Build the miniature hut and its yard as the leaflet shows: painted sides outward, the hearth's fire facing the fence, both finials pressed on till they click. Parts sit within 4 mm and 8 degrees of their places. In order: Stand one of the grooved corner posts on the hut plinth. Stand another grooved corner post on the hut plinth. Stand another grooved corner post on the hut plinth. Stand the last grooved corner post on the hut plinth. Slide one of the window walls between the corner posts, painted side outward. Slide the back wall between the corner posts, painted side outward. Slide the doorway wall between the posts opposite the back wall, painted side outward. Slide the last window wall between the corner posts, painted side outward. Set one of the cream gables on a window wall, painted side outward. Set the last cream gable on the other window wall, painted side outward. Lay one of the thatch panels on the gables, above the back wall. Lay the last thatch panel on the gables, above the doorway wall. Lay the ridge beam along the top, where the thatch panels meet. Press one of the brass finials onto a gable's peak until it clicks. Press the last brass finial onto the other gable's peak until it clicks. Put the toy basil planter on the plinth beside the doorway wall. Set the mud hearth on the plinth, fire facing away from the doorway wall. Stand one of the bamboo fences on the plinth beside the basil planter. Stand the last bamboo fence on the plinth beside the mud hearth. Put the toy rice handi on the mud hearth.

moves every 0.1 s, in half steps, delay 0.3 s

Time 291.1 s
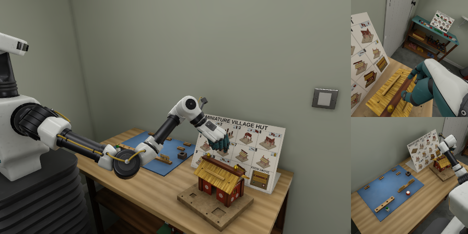C520 R537609455516597520583498445020t515523624i515572625m506544574r490541566l479539560e450604420

R426518589500462502500
R426518589502462500500
R428518587502464500500
R428520587500464500500
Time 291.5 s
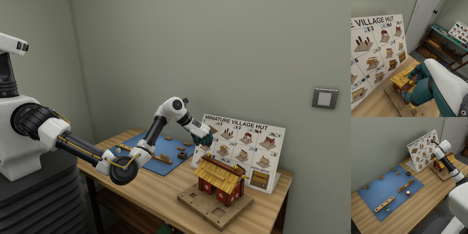C520 R523612472510597524595498468020t515523624i515572625m506544574r490541566l478539560e445611423

R428522589500462502500
R428524589500462502500
R428522587502464500500
R426524587502464500500
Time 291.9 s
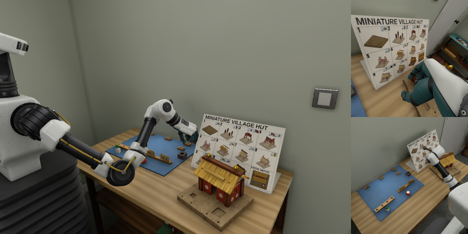C520 R509617490503597525600499492020t515523624i515572625m506544574r490541566l478539560e439620433

R426524585500464500500
R428526587500464500500
R428526587500464500500
R428528587500464500500
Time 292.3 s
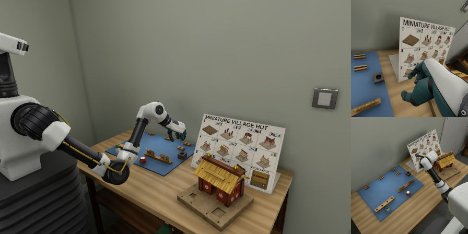C520 R494622508496597526598499518020t515523624i515572625m506544574r490541566l478539560e429627446

R428526587502464500500
R428528585502464502500
R428528585500464502500
R428528585500464500500
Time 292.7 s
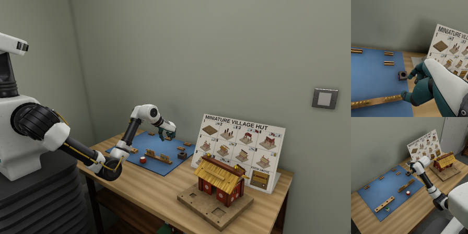C520 R480628525490597523591499542020t515523624i515572625m506544574r490541566l478539560e417631460

R428528587502464500500
R433526580502468500500
R441524569500472500500
R452520555500478500500
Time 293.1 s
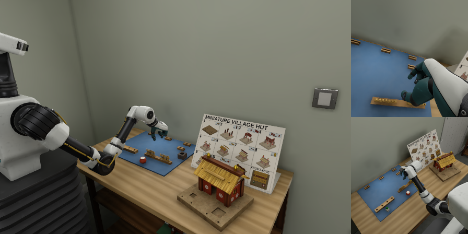C520 R466634543484597520577500563020t515523624i515572625m506544574r490541566l478539560e406630471

R465514539500484500500
R478508523502490500500
hold
hold
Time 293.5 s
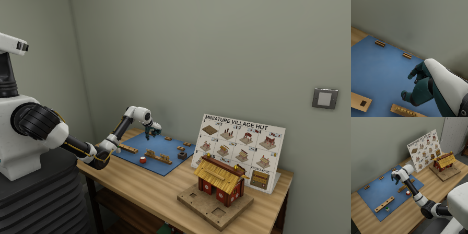C520 R454640557480597516563500578020t515523624i515572625m506544574r490541566l478539560e399627479

hold
hold
hold
hold
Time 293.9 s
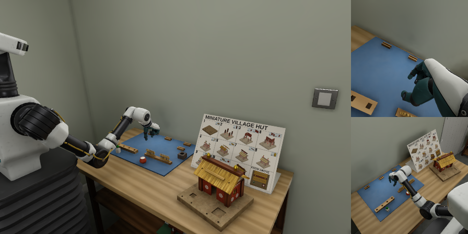C520 R452641560479596516560500580020t515523624i515572625m506544574r490541566l478539560e397627480

R500498498
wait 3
B499500501
B491501509
B477502525
B461503541
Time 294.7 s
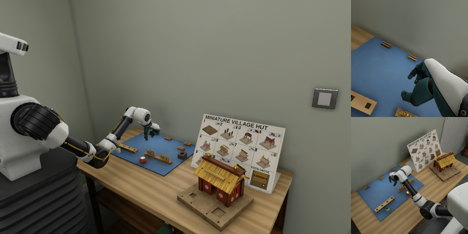C520 R452641560479596516560500580020t515523624i515572625m506544574r490541566l478539560e398627480

R487488492500500498500 B450504552
B446504556
B448503555
R505502505 B456503546
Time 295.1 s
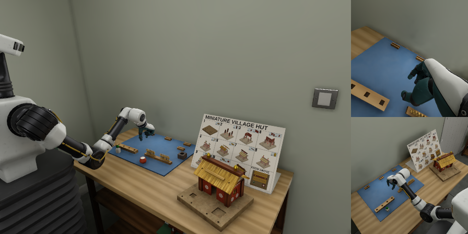C520 R439642561477596514554500584020t515523624i515572625m506544574r490541566l478539560e389627477

B470502532
B486501515
hold
hold
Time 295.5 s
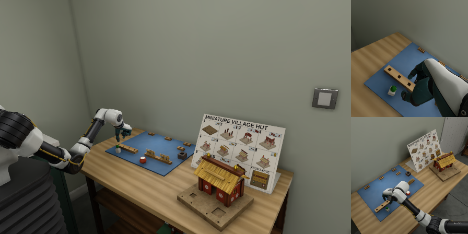C520 R406640557476597511540499592020t515523624i515572625m506544574r490541566l479539560e371627468

hold
hold
hold
hold
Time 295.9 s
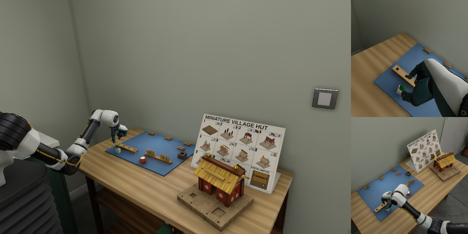C520 R402642557476596510538500593020t515523624i515572625m506544574r490541566l479539560e369627466

hold
hold
hold
hold
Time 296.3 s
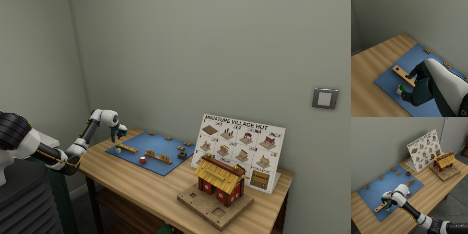C520 R401641557476596510538500593020t515523624i515572625m506544574r490541566l479539560e369627466

R495504503
R493512507
R495516505
R498516502
